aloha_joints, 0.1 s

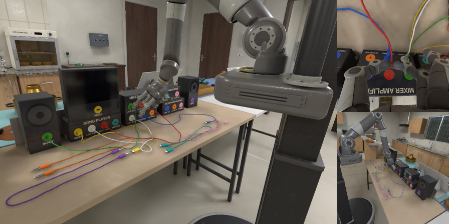R joints 1 43 -13 126 -27 -23 -48, 592 -105 112, 48 -4 -88, 17 98 5, 4, tips 0 -17 159, 30 88 178, 0 9 161, -30 88 178. Torso joints 867. Base. Camera -7 718 437, 47 -82 -32, -86 -51 4
[0.023, 0.756, -0.226, 2.192, -0.472, -0.408, -0.837, 0.02, 0.000, -0.017, 0.159, 0.030, 0.088, 0.178, 0.000, 0.009, 0.161, -0.030, 0.088, 0.178, 0.867, 0.000, 0.000, 0.000]

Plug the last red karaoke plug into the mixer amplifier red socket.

[0.023, 0.757, -0.227, 2.192, -0.471, -0.409, -0.837, 0.00, 0.000, -0.005, 0.151, 0.030, 0.093, 0.177, 0.000, -0.009, 0.149, -0.030, 0.094, 0.177, 0.867, 0.000, 0.000, 0.000]
